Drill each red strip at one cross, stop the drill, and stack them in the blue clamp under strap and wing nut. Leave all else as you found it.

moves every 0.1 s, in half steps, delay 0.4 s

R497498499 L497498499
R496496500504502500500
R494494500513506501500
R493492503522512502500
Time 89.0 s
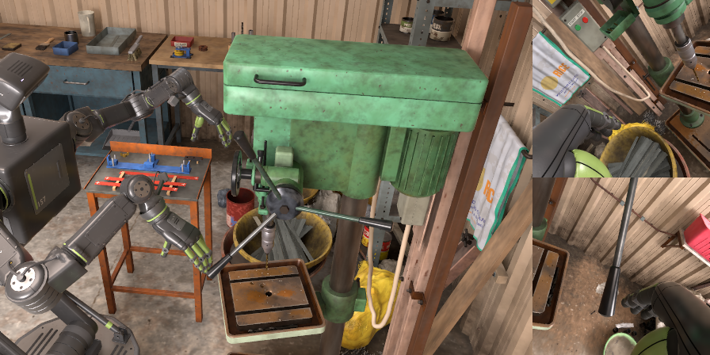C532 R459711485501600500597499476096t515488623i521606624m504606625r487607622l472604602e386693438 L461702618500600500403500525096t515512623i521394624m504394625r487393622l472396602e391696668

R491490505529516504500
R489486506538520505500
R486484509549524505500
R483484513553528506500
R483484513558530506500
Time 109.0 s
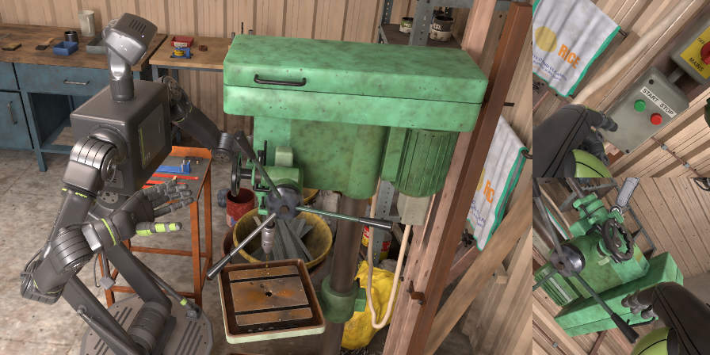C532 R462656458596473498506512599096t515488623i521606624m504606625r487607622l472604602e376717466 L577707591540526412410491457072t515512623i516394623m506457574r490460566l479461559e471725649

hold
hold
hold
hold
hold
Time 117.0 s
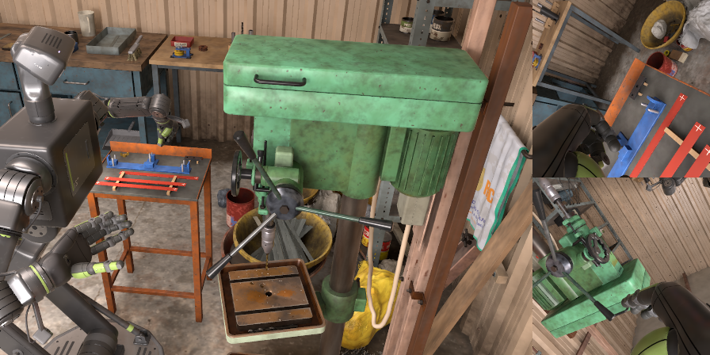C532 R437656428595472513490512599096t515488623i521606624m504606625r487607622l472604602e353717422 L411732662469595500468490406015t517474607i517432608m506456574r490460566l479461560e346697659

hold
hold
hold
hold
hold
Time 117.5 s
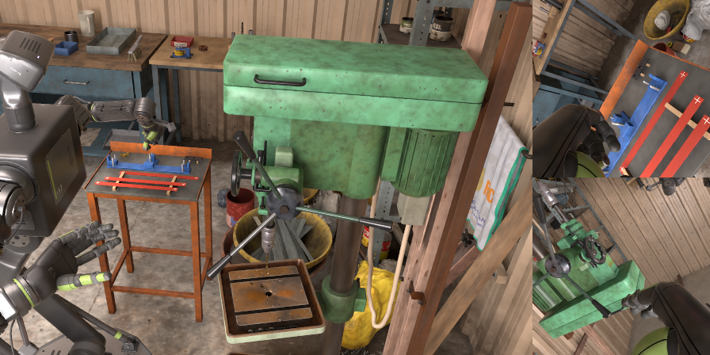C532 R435656423595473516487512598096t515488623i521606624m504606625r487607622l472604602e350717414 L402732656469595499470490405015t517474607i517432608m506456574r490460566l479461560e336697651

hold
hold
hold
hold
hold
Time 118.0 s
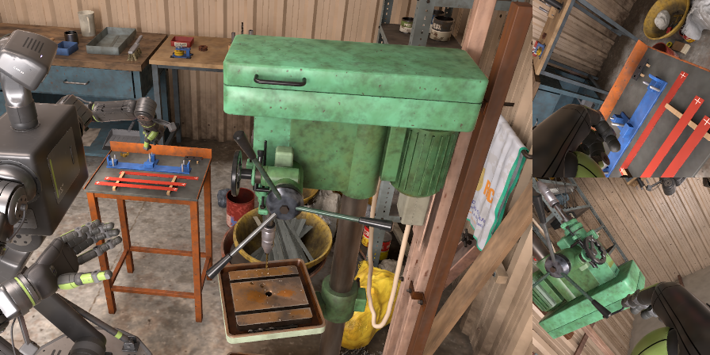C532 R434656423595472516487512598096t515488623i521606624m504606625r487607622l472604602e350717415 L401732657469595499470490405015t517474607i517432608m506456574r490460566l479461560e336697651

hold
hold
hold
hold
hold
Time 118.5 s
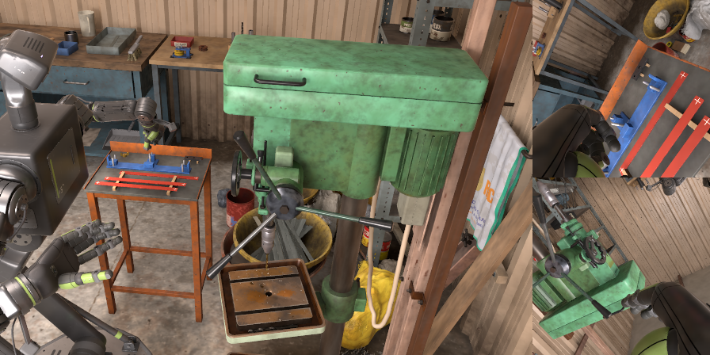C532 R435656423595473516487512598096t515488623i521606624m504606625r487607622l472604602e350717414 L402732657469595499470490405015t517474607i517432608m506456574r490460566l479461560e336697651

hold
hold
hold
hold
hold
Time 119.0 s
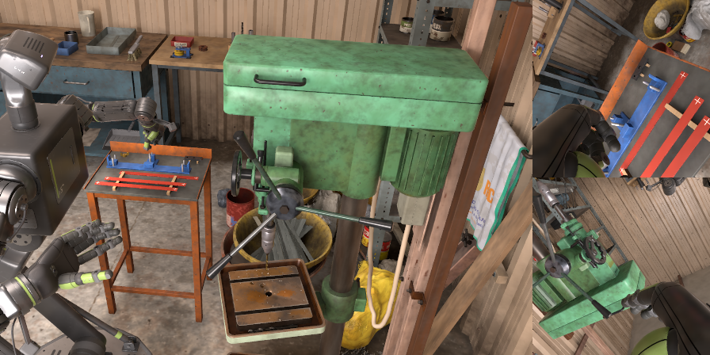C532 R435656423595473516487512598096t515488623i521606624m504606625r487607622l472604602e350717414 L402732657469595499470490405015t517474607i517432608m506456574r490460566l479461560e336697651

hold
hold
hold
hold
hold
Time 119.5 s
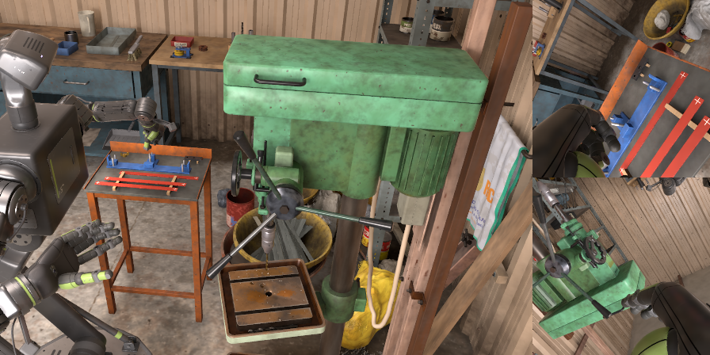C532 R435656423595473516487512598096t515488623i521606624m504606625r487607622l472604602e350717414 L402732657469595499470490405015t517474607i517432608m506456574r490460566l479461560e336697651

hold
hold
hold
hold
hold
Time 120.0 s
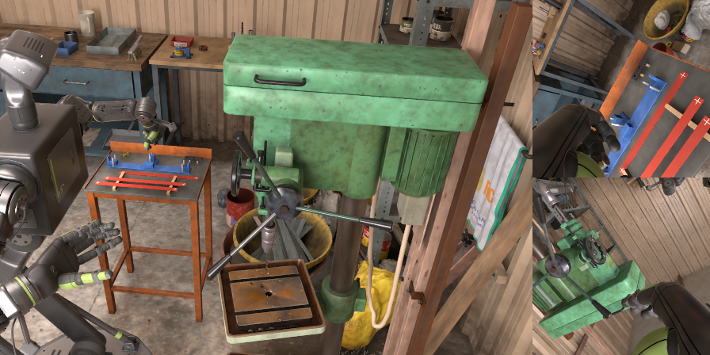C532 R435656423595473516487512598096t515488623i521606624m504606625r487607622l472604602e350717414 L402732657469595499470490405015t517474607i517432608m506456574r490460566l479461560e336697651

hold
hold
hold
hold
hold
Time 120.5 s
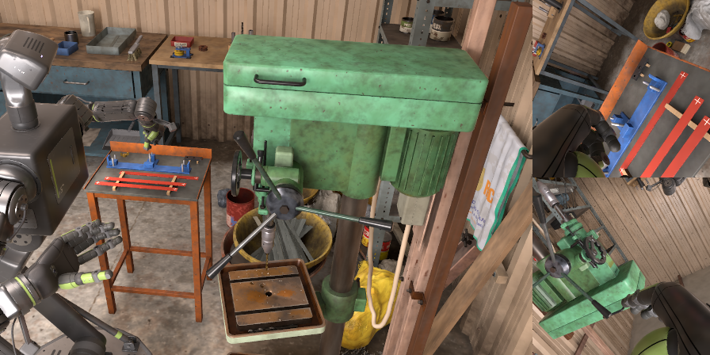C532 R435656423595473516487512598096t515488623i521606624m504606625r487607622l472604602e350717414 L402732657469595499470490405015t517474607i517432608m506456574r490460566l479461560e336697651

hold
hold
hold
hold
hold
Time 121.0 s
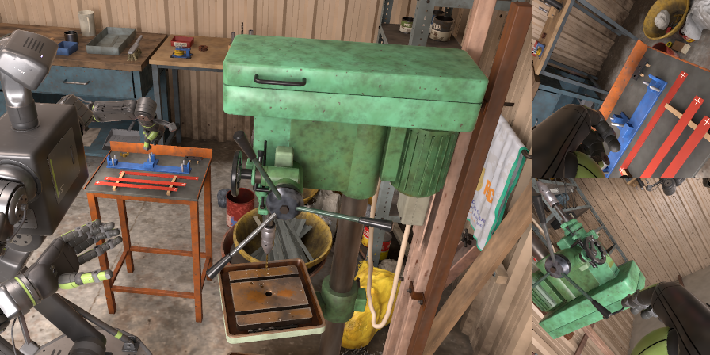C532 R435656423595473516487512598096t515488623i521606624m504606625r487607622l472604602e350717414 L402732657469595499470490405015t517474607i517432608m506456574r490460566l479461560e336697651

hold
hold
hold
hold
hold
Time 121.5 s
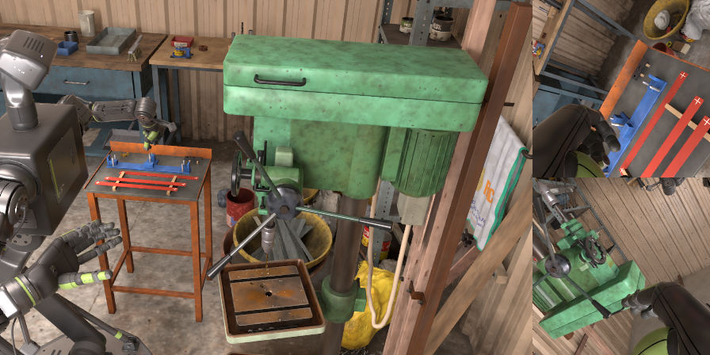C532 R435656423595473516487512598096t515488623i521606624m504606625r487607622l472604602e350717414 L402732657469595499470490405015t517474607i517432608m506456574r490460566l479461560e336697651

hold
hold
hold
hold
hold
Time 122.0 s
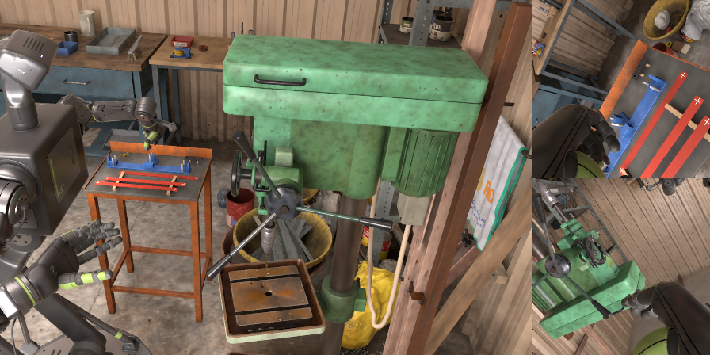C532 R435656423595473516487512598096t515488623i521606624m504606625r487607622l472604602e350717414 L402732657469595499470490405015t517474607i517432608m506456574r490460566l479461560e336697651

hold
hold
hold
hold
hold
